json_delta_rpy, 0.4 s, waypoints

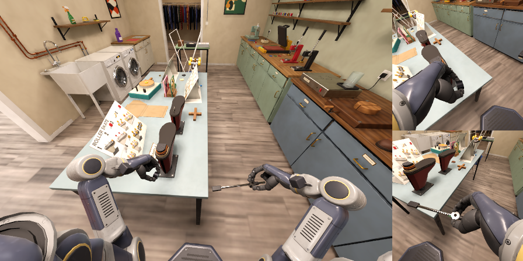R 362 -199 238, -9 52 -85, 99 17 0, 16, tips 15 31 124, 24 62 126, 7 62 125, -10 43 56, -22 42 51. L 364 193 239, -10 -41 -91, -97 23 1, 9, tips 15 -31 124, 15 -65 125, 7 -45 63, -10 -43 55, -22 -42 50. Base. Camera 114 6 737, 73 6 -69, 8 -100 0

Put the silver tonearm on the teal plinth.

{"right": {"position": {"x": 0.3, "y": -0.5, "z": -0.1}, "grip": 0.01, "thumb": {"thumb_x": 3.2, "thumb_y": 21.9, "thumb_z": -8.0}, "index": {"index_x": -2.0, "index_y": -12.7, "index_z": -4.3}, "middle": {"middle_x": -0.7, "middle_y": -9.6, "middle_z": -4.1}, "ring": {"ring_x": -0.1, "ring_y": 0.2, "ring_z": 0.0}, "little": {"little_x": 0.4, "little_y": 0.0, "little_z": -0.1}}, "left": {"position": {"x": 0.3, "y": -0.5, "z": 0.2}, "rotation": {"roll": -0.1, "pitch": 0.0, "yaw": 0.0}, "grip": 0.00, "thumb": {"thumb_x": 2.2, "thumb_y": -18.1, "thumb_z": -6.0}, "index": {"index_x": 3.4, "index_y": 17.5, "index_z": -6.2}, "middle": {"middle_x": 0.0, "middle_y": 0.5, "middle_z": 0.7}, "ring": {"ring_x": -0.1, "ring_y": 0.2, "ring_z": 0.1}, "little": {"little_x": 0.5, "little_y": 0.4, "little_z": 0.4}}, "base": {"forward": -7.1, "left": 71.1, "turn_left": 0.1}}
